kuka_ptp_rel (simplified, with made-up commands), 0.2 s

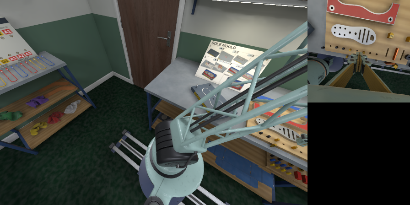R joints 143 24 116 2 40 -57, -476 -392 98, 2 -1 -100, -100 -4 -2, 0. Torso joints 21. Base. Camera 23 147 595, 36 -52 -77, -83 -56 0

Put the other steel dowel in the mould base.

PTP_REL {A1 3.08, A2 2.10, A3 -3.74, A4 -0.10, A5 1.99, A6 -3.41}
